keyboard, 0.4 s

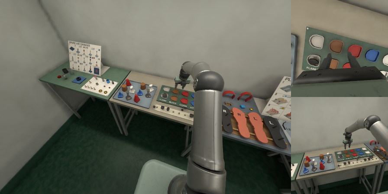R 292 623 662, 2 99 14, 100 -2 0, 52. Base. Camera 706, 0 75 66, 100 0 0

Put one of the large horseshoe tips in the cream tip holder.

> a24 f1 s9 j1
